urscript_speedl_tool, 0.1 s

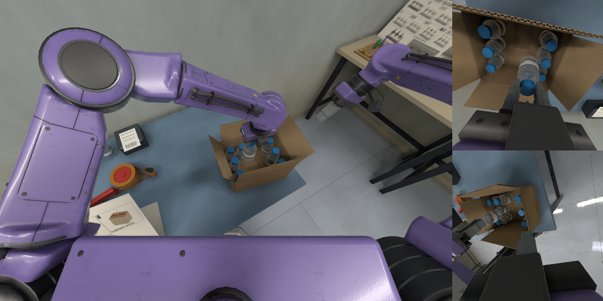R 335 465 403, -46 88 -13, 85 48 24, 0. L 92 517 332, -5 98 19, -96 0 -27, 30. Base. Head 0 60. Camera 758, 0 87 50, 100 0 0

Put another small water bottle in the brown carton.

speedl(in_tool([0.000, 0.000, 0.000, 0.00, 0.00, 0.00]), a=5) # right
rq_move(255) # right
speedl(in_tool([0.018, 0.004, 0.092, 0.00, 0.00, 0.00]), a=5) # left
rq_move(207) # left
set_base([0.000, 0.000, 0.00])
set_head([0.00, 0.00])
